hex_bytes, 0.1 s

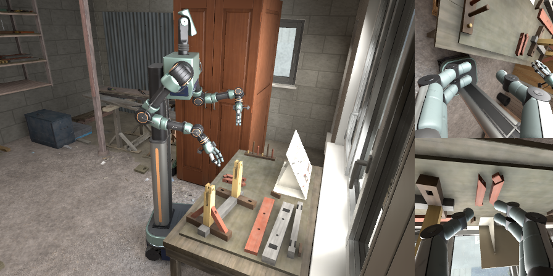R 94 774 1411, 58 80 -13, 25 -2 97, 31, tips 0 -25 146, 12 24 147, -12 24 147. L 247 681 1861, -3 81 -59, -16 -59 -79, 38, tips 0 28 145, 12 -28 147, -12 -27 147. Base. Camera 915, 1 40 92, 100 -3 0

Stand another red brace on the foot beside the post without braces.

7F980582A80C83280AC06800800800800800800800800800801806803800800800B1F800800800800800800800800800800800800
